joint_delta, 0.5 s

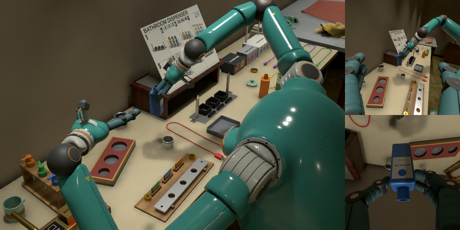R joints 131 70 -110 120 -105 51 160, 541 -147 245, 55 14 -82, -25 97 0, 37, tips 0 -27 145, 12 27 146, -12 27 146. L joints 32 62 26 109 -48 71 -125, 428 259 422, 28 -96 -7, -96 -28 5, 126, tips 0 75 145, 12 -74 147, -12 -74 147. Torso joints 450. Base. Camera -170 911 969, 44 -72 -54, -85 -52 0

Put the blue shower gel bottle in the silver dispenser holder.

R501498500500500502502485t500515496i500488497m500488497 L498500502500500500500500 B500465352
